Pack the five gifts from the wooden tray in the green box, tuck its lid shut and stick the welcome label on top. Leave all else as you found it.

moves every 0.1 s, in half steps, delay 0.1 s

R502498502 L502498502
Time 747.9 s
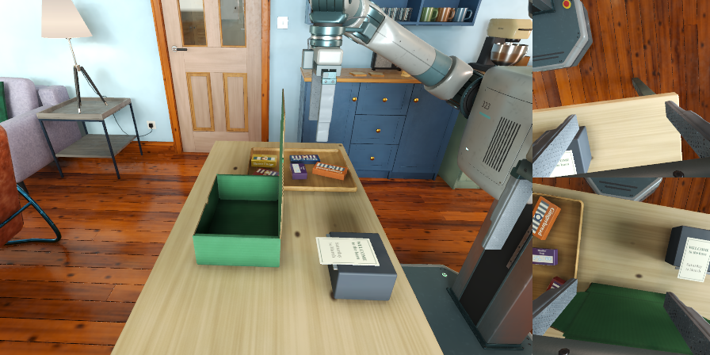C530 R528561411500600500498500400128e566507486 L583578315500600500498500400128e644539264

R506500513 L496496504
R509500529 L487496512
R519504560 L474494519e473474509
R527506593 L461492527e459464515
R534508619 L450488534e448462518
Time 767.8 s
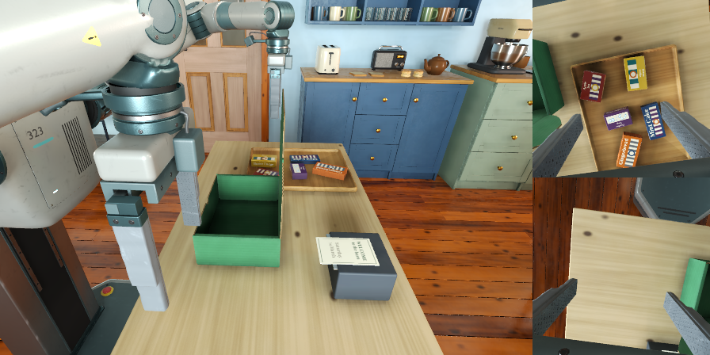C530 R471570318500600500505500600128e420524254 L508573478499600500509500600105e439509531

L613562487500524498489e581534432
L617564486500526498500e582540426
L617566486502526498488e583548420
L615570486502524498500e582556414
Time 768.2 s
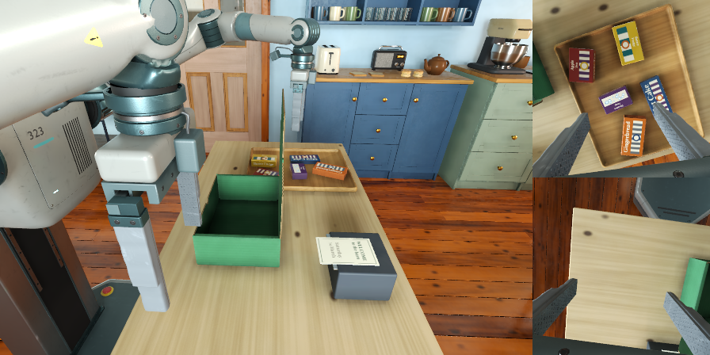C530 R471571318500600500505500600128e420524254 L529585476499600500525501597082e455517518

L611576487502524496492e580562412
L603582488500522496500e573570415
L592584491500520496500e567574418
L574588493500516498500e556574425
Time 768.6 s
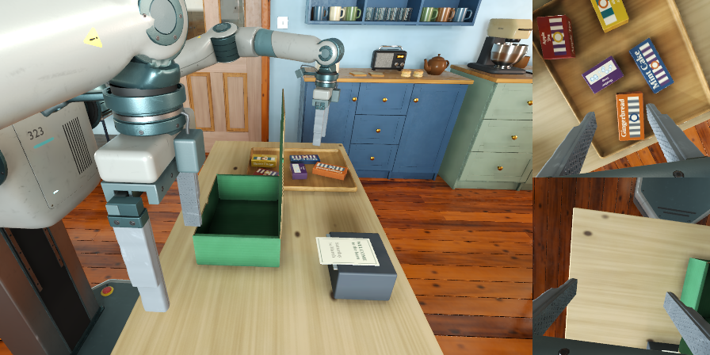C530 R471571318500600500505500600128e420524254 L545596474499600500536500593074e464524507

L556586495500512498500
L536574496
L518556498
L506532499
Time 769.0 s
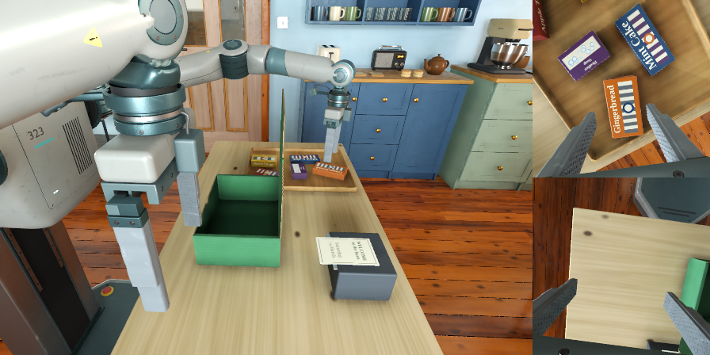C530 R471571318500600500505500600128e420524253 L554610473499600500542501591074e472535497

L500514502
hold
hold
hold
L496508502
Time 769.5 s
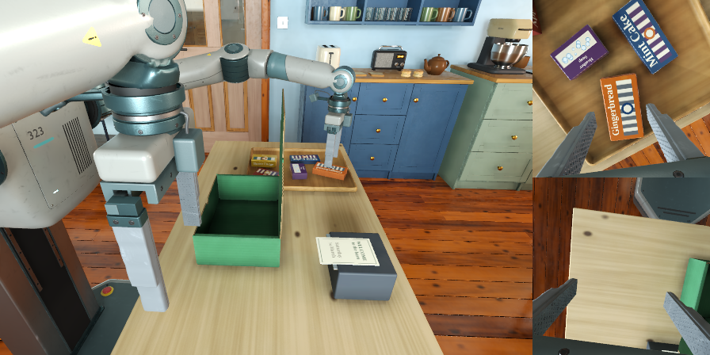C530 R471571318500600500505500600128e419524253 L555613473500600500542500591074e473538496

L496520502502502498497
L496538502
L496550502
L496550502500500500497
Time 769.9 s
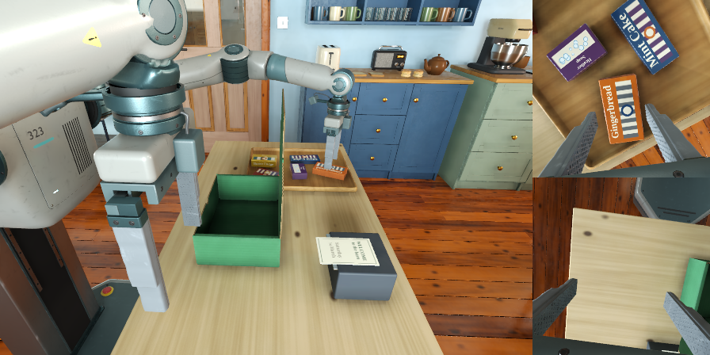C530 R471571318500600500505500600128e419524253 L555616473500600500542500591071e473539497

L498540502
L498524500500500500497
hold
hold
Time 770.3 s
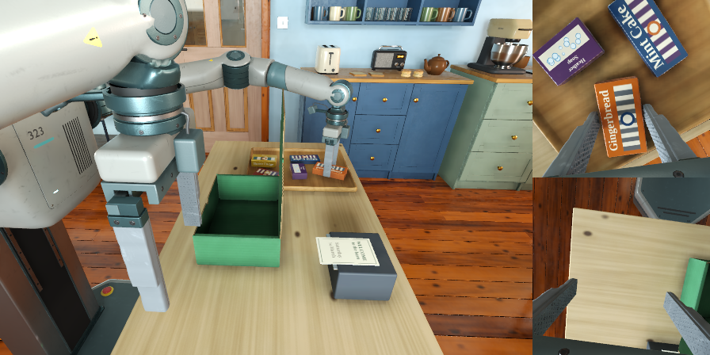C530 R471571318500600500505500600128e420524253 L554623473500600500542500591065e473543498

L496498500500500500497
hold
L496498502500500500497
hold
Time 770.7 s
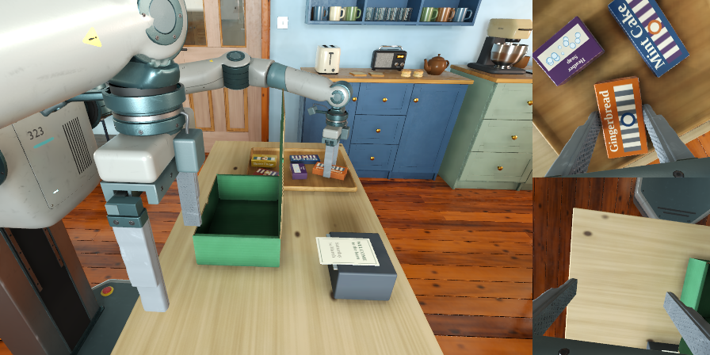C530 R471571318500600500505500600128e420524253 L554624473500600501542499591062e473543498

L498498500500500500497
L498498500
hold
hold
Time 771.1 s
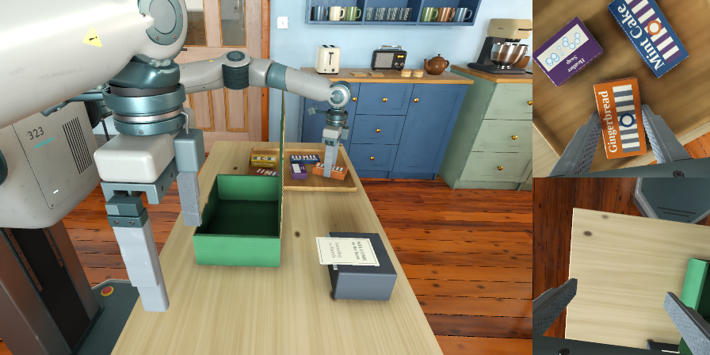C530 R471571318500600500505500600128e420524253 L554624473500600501542499591058e473543498

L498480500e501492490
L496458500e497478492
L494420501e495458493
L486392500e488444499
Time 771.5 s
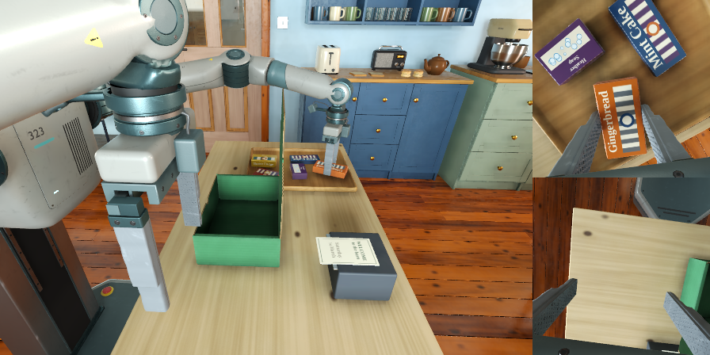C530 R471571318500600500505500600128e419524253 L554620473500600501542499591058e473542497

L462380500500496500500e475434525
L432386500500494500500e458426553
L400416502500492500500e441432583
L373448503498492500500e431444599
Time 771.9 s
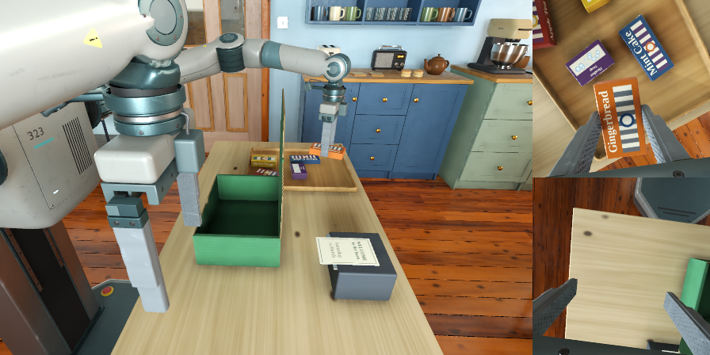C530 R471571318500600500505500600128e419524253 L548602473501600501541499591058e469531502

L359478501498490500500e425458601
L353492501498488502500e425472595
L353500499498488502500e428480587
L351502497498488502500e429484579
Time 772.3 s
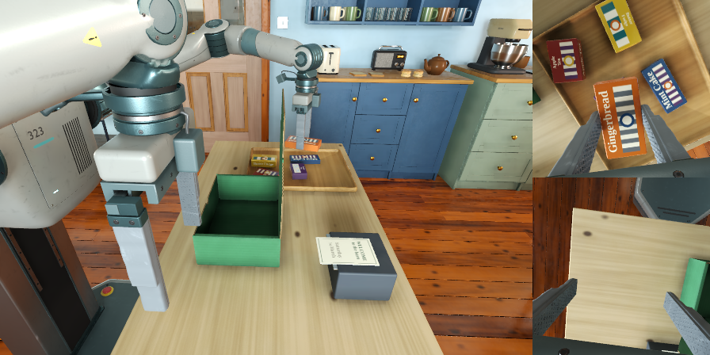C530 R471571318500600500505500600128e420524254 L523598473501600501535499594058e454521523

L352502491498488502500
L355502479498488502500
L366502455498488502500
L381504429500486502500e486482504
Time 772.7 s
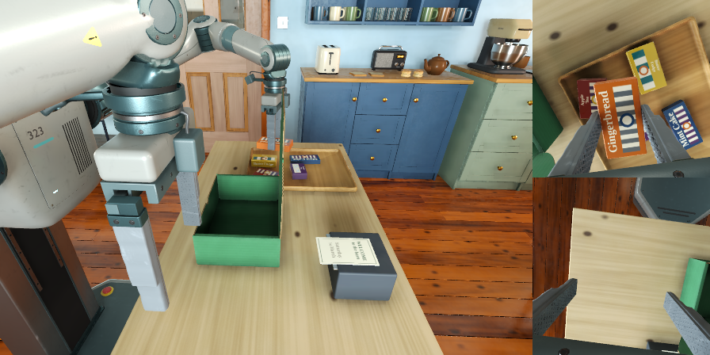C530 R471570318500600500505500600128e420524254 L503599472501600500529499596058e445519532

L410502400500486502500e518470466
L437502377500486502500e545464434
L464500363498488502500e564466408
L481502355498488502500e572470393
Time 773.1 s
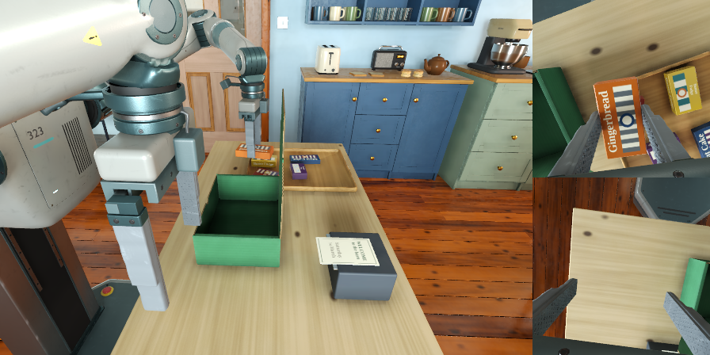C530 R471570318500600500505500600128e420524254 L489599456501600501521499598058e445515529

L491502356498490502500e571474385
L495500354498490502500e568476375
L497500355498490500500e561480372
L497500355498488500500e555484373
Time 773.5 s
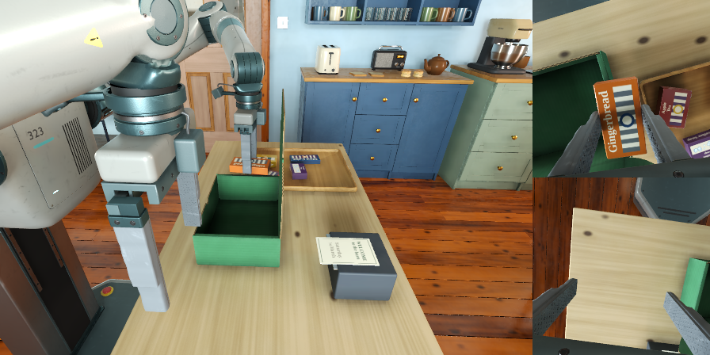C530 R471571318500600500505500600128e420524254 L487600432500600501515499599058e456510511

L497500355498488500500e551490369
L497500355498490498500e545494368
L497500359498490498500e537498367
L496500368498490498500e529502374
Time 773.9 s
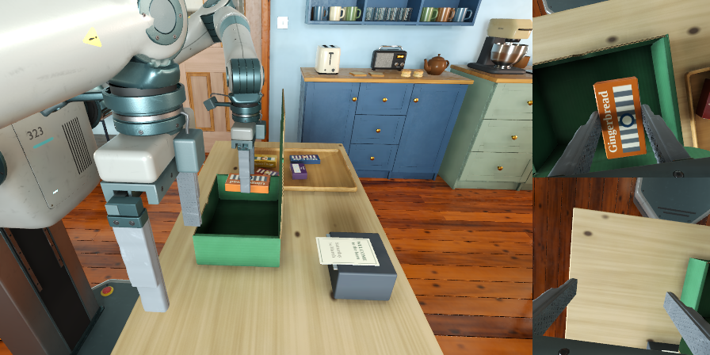C530 R471571318500600500505500600128e420524254 L487600406500600501508499600058e466507484

L497498390498492500500e522504395
L498498418498494500500
L499498454
hold
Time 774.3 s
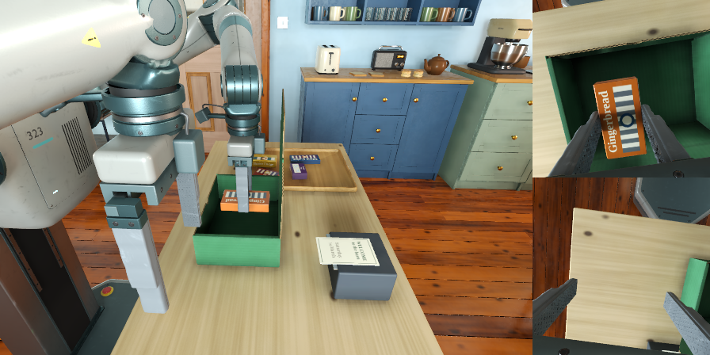C530 R471571318500600500505500600128e420524254 L487600391500600501505500600058e468507471

hold
hold
hold
hold
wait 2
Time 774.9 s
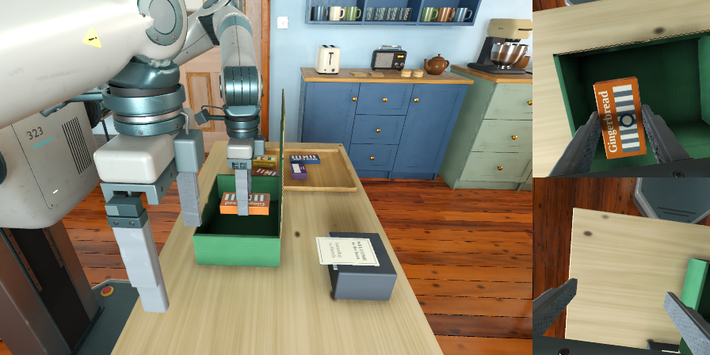C530 R471571318500600500505500600128e420524254 L487600389500600500504500600058e468507468

hold
L498498504
hold
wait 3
L498516500
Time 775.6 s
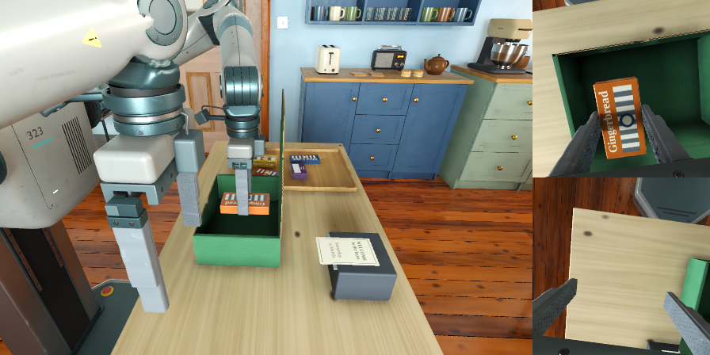C530 R471571318500600500505500600128e420524254 L487600389500600500504500600058e468507469

L498538500
L498570500
L498592502e522548483
L498602502
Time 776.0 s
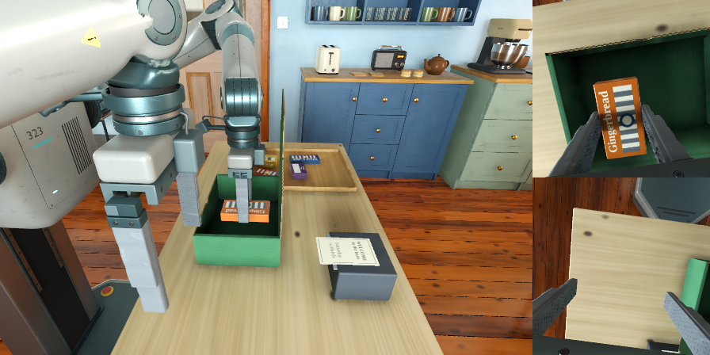C530 R471571318500600500505500600128e420524254 L487607389500600500504500600058e470510468

L498598502
L498572502
L498546502500500498500
hold
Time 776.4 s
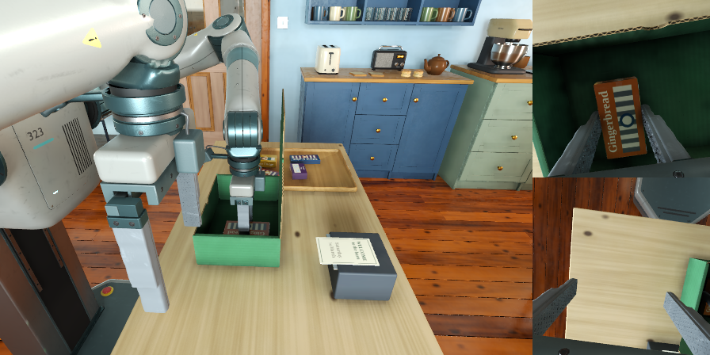C530 R471571318500600500505500600128e420524254 L487623389500600500504500600058e473518465

L498506502500500498511
hold
hold
hold
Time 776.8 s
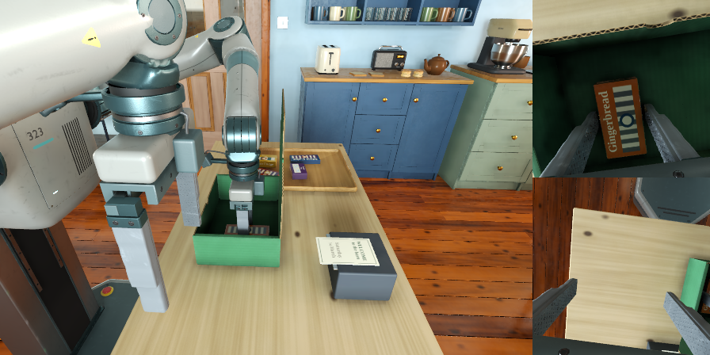C530 R471571318500600500505500600128e420524254 L487624389501600500504500600069e474520465

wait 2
L498482500
L498460500
L498424500e485460508
L498394504e478446515
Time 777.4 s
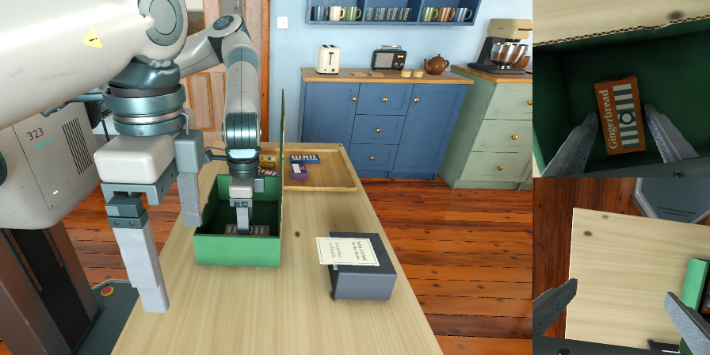C530 R471571318500600500505500600128e420524254 L487619389501600500504500600069e473517466

L500378516e471438528
L502380536e469444544
L505410574e470462574
L507448608e474482600
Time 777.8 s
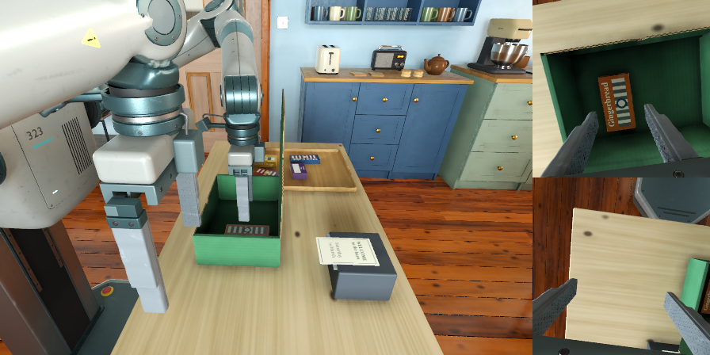C530 R471571318500600500505500600128e420524254 L487603392501600500504500600069e469509470

L510480632500502502500e474500618
L510494640e472508622
L511498642e468514621
L509498642e462518619
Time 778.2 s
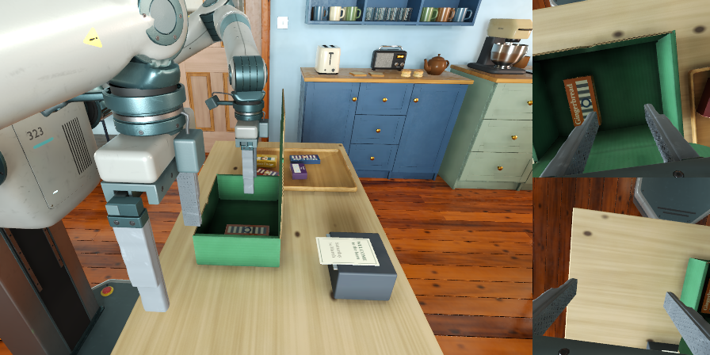C530 R471571318500600500505500600128e420524254 L489598412500600499505501600069e464506488

L511500644502502500500e458522618
L511500642e453524614
L511500642e448526609
L511500642502502500500e444528605
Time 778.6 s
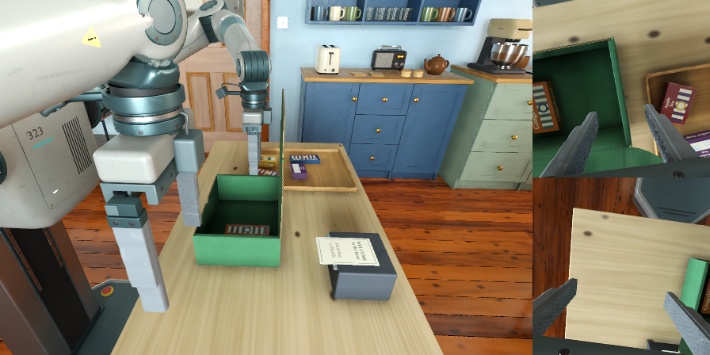C530 R471571318500600500505500600128e420524253 L492598435500600499506500600069e457509508

L511500642e441532600
L509500642e441534594
L511504642500502500500e440536588
L511508642e439538582
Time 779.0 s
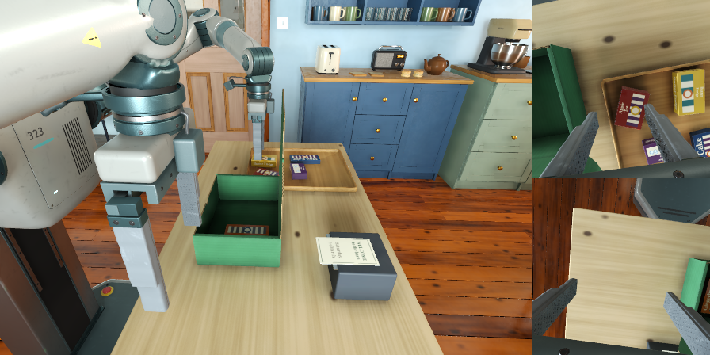C530 R471570318500600500505500600128e420524254 L494599461500600500507500600069e445515530

L510520638e444542573
L509530630502502500500
L507548612
L504560588e477566543
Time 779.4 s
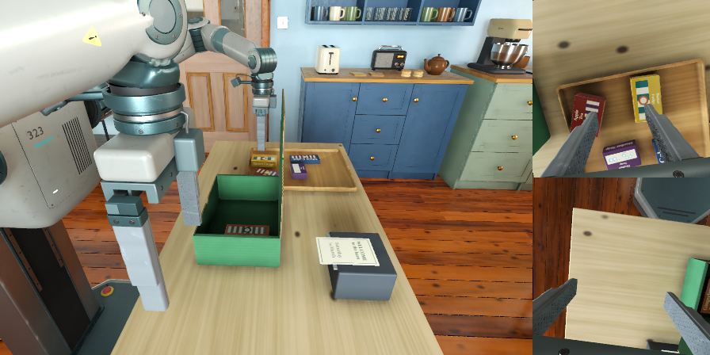C530 R471570318500600500505500600128e420524254 L496602481500600499508501600069e437521539

L503562556e491560527
L502552530
L499532512
hold
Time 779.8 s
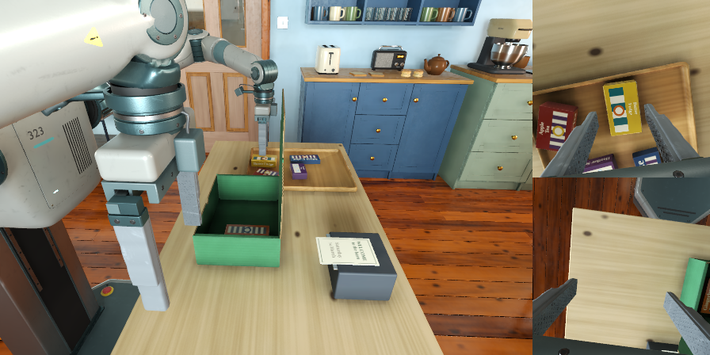C530 R471571318500600500505500600128e420524254 L497612490500600500508500600069e433530546

hold
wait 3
L500498498
L500498496
hold
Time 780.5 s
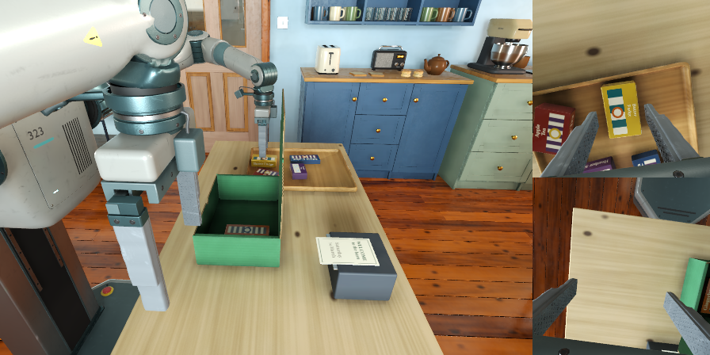C530 R471571318500600500505500600128e420524254 L497613490500600500508500600069e433531546

hold
hold
hold
L498508500500502500500
L498520502500502500497
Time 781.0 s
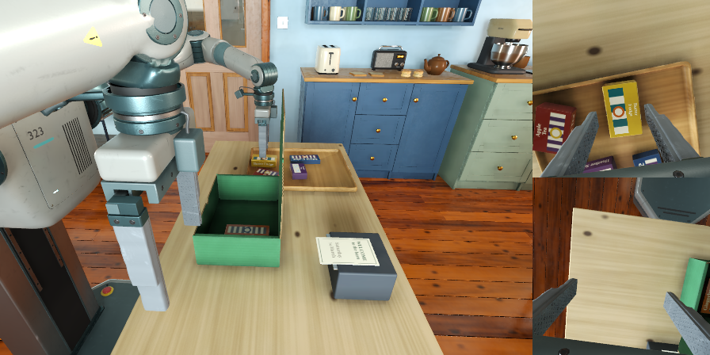C530 R471571318500600500505500600128e420524254 L497613490500600500508500600069e434531546

L498538502
L498548502500500500497
L496548502
L498540500
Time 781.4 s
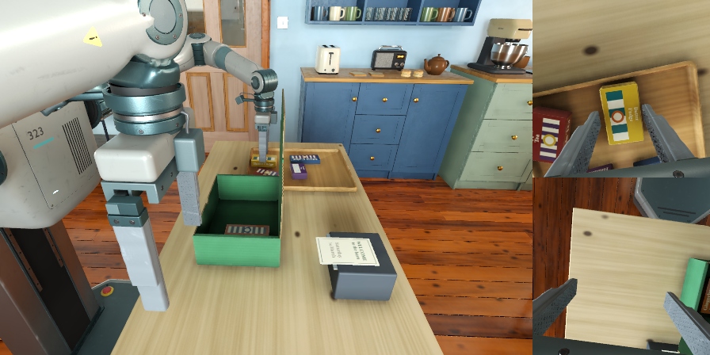C530 R471571318500600500505500600128e420524254 L497619490500600500509500600063e435533546

hold
L498510500
hold
L498500500500502500497
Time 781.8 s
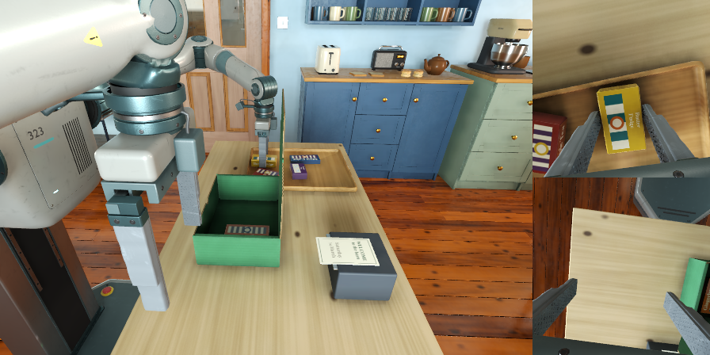C530 R471571318500600500505500600128e420524254 L497623490500600500509500600063e435536546

L498498500500502500496
L498498500500500500497
hold
L498498498500500500497
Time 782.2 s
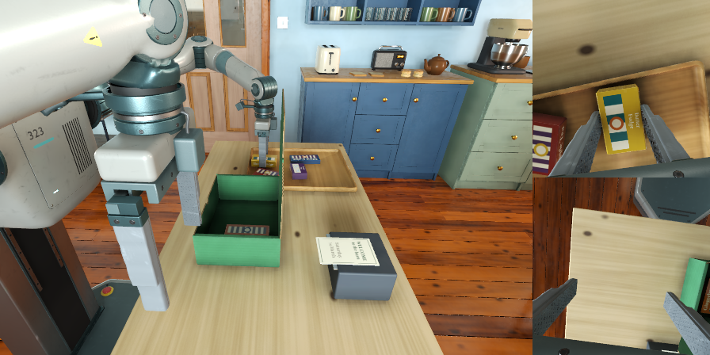C530 R471571318500600500505500600128e420524254 L497624490500600500510500600057e435536546

hold
L498498498500500500497
hold
hold
hold
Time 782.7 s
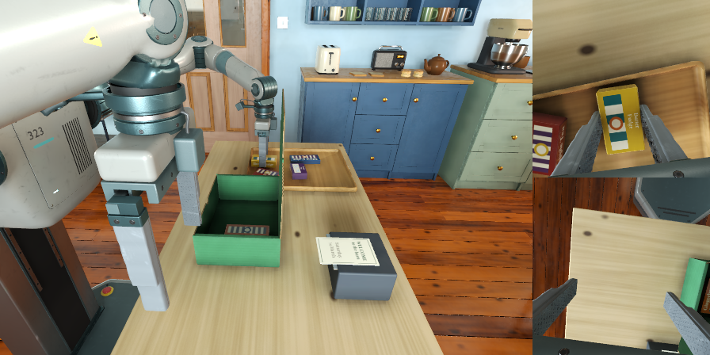C530 R471571318500600500505500600128e420524254 L497624490500600500509500600054e435536546

L498482500
L498460500e498480496
L500424498e492464497
L497396490
L494384468
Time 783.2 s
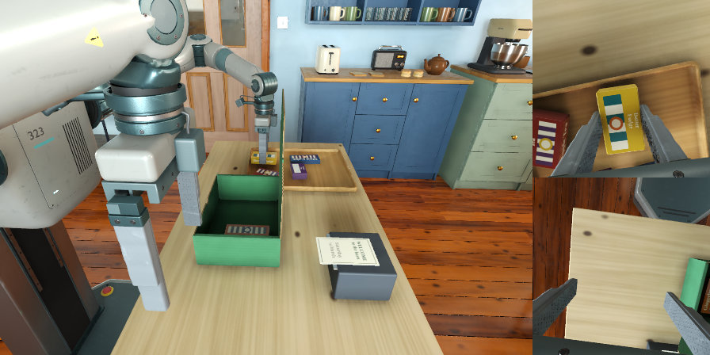C530 R471571318500600500505500600128e420524254 L497619490500600500509500600054e434533546

L491388443
L489416409500498500500e535446454
L486444385e551450440
L485474369e562456428
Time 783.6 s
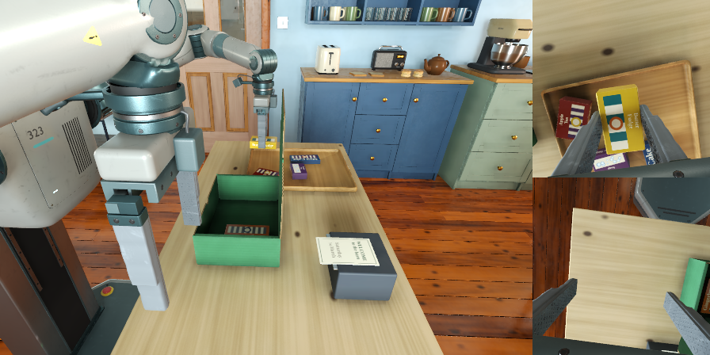C530 R471570318500600500505500600128e420524254 L496600481500600500509500600054e438523540

L482490363500498500500e567464422
L482500363e569468415
L482502361498496500500e568472409
L482502363e567474403
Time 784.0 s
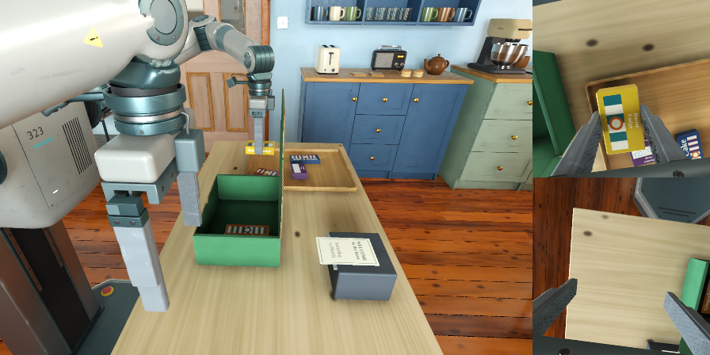C530 R471571318500600500505500600128e420524254 L494598461500600501508499600054e446518530

L482502361e564476398
L482502361500498500500e564478392
L482502361e559482388
L482502365498498500500e553484387
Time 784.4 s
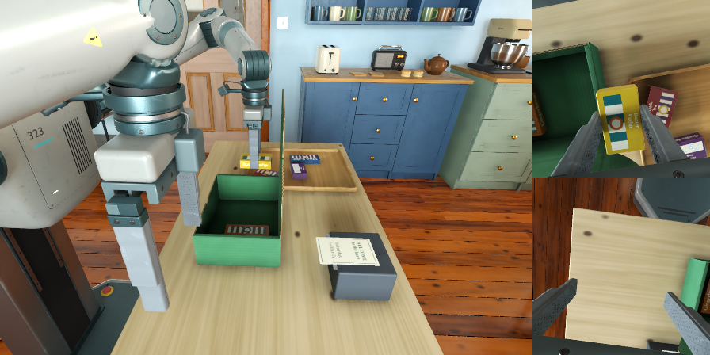C530 R471571318500600500505500600128e420524254 L490599436500600501506499600054e458512509

L483502373498498498500
L486500397
L489500423498498500500
L493498457498498500500
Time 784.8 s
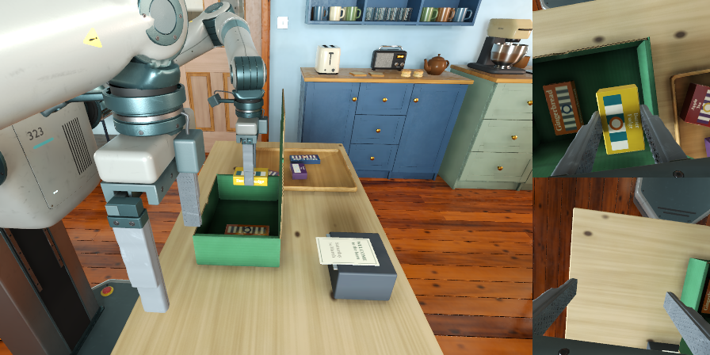C530 R471571318500600500505500600128e420524254 L488600417500600501505499600054e464510496

L496498480
hold
hold
hold
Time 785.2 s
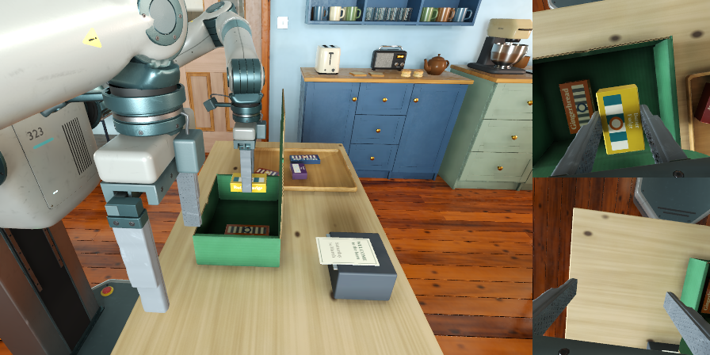C530 R471571318500600500505500600128e420524254 L487600411500600500504500600054e465510491

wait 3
L498498504
hold
L498498504
hold
hold
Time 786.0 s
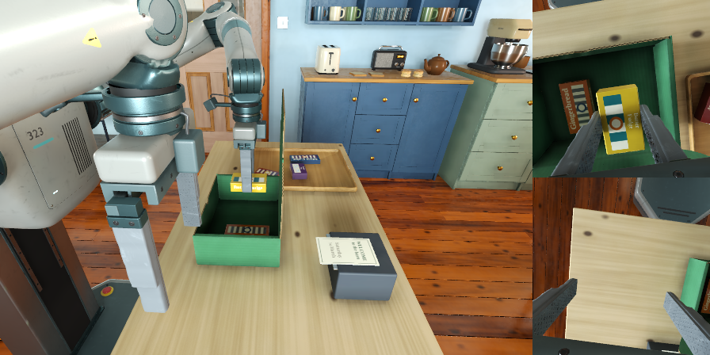C530 R471571318500600500505500600128e420524254 L487600412500600500504500600054e465510491

L498516502
L498538502
L498570502
L498592502e525546487
L498604502
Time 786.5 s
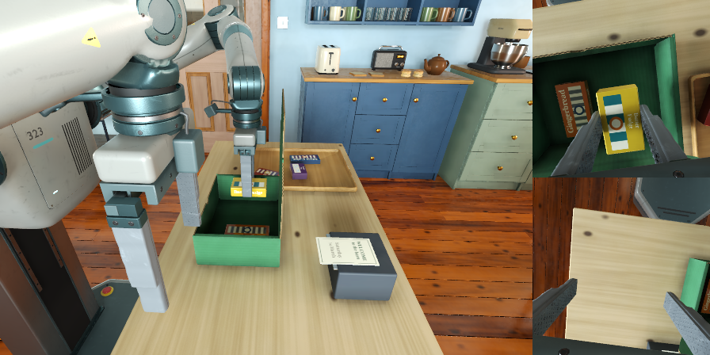C530 R471571318500600500505500600128e420524254 L488605412500600500504500600054e467513491

L498598502
L498574502
L498546502
L498522500
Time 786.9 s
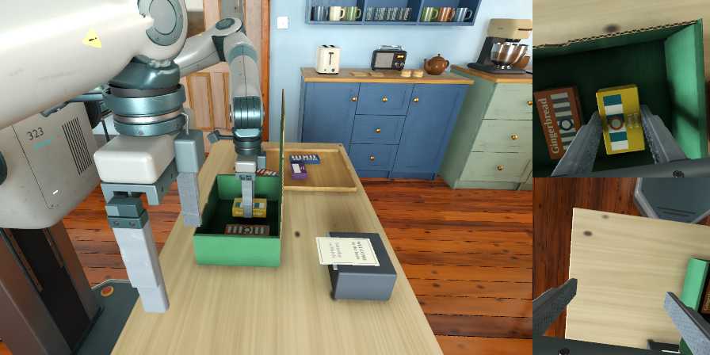C530 R471571318500600500505500600128e420524254 L488621412500600500504500600054e471522489

L496508500500500500511
hold
L498498502
hold
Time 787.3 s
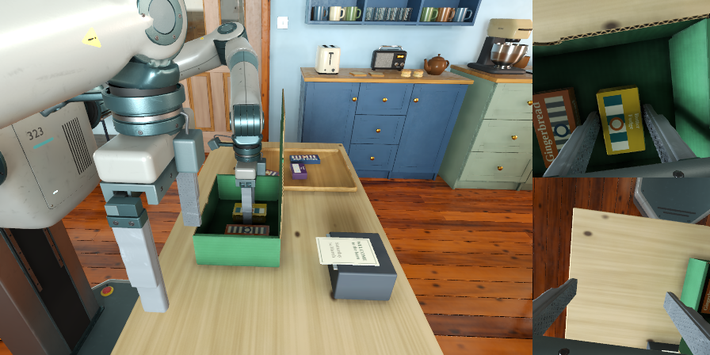C530 R471571318500600500505500600128e420524254 L487624412500600500504500600065e472523489

hold
L498478502
L498454502
L498414500e481452506
L498386504
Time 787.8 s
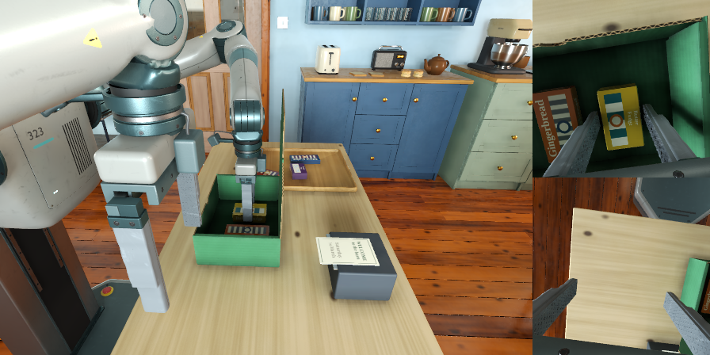C530 R471571318500600500505500600128e420524254 L488620412500600500504500600065e471522489

L501374524500506500500
L502384554500512500506
L509420594500520500500
L513458625500526500500e452502606
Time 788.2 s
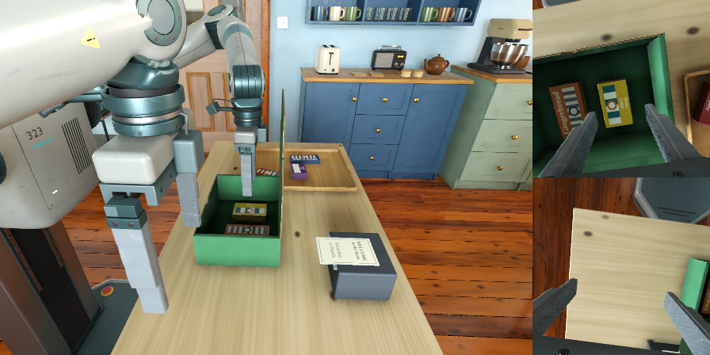C530 R471571318500600500505500600128e420524254 L488601416500600500508500600071e466513494

L517488643500530500500e449522617
L518504651502532500503e447532617
L516516649502534500500e447544613
L515530645502532500500e448550605
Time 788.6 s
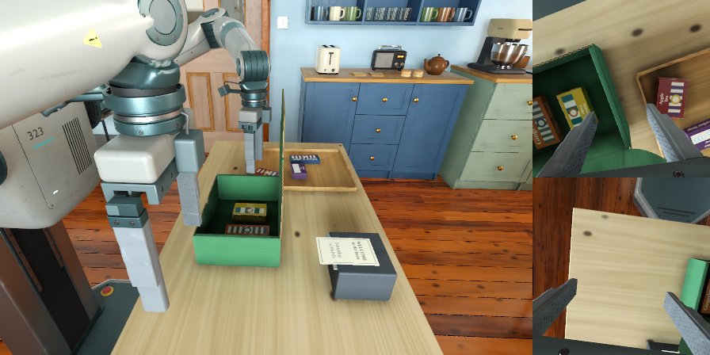C530 R471571318500600500505500600128e420524254 L491599439500600500525500597074e457514513

L513548625502528500500e456554588
L510562602500522500500e468552566
L506564568502514500500
L502556538502508500500
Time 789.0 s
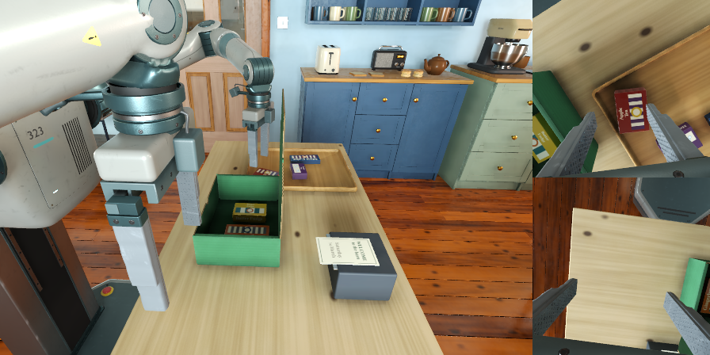C530 R471570318500600500505500600128e420524253 L494608460500600500540500592074e448524531

L502536514
hold
hold
hold
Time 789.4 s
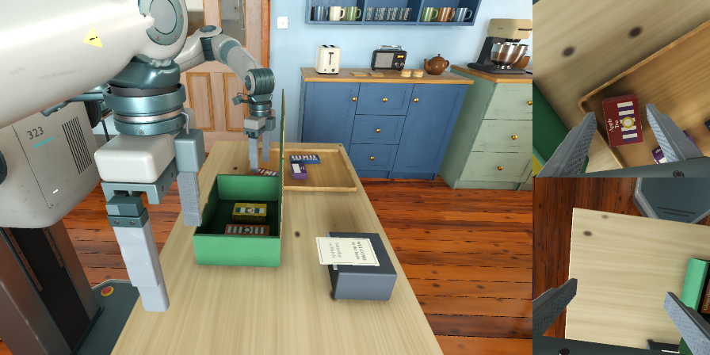C530 R471571318500600500505500600128e420524253 L494613462500600500542500591074e449527531

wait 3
L498498498
hold
hold
L496508500
L496522500498500500497
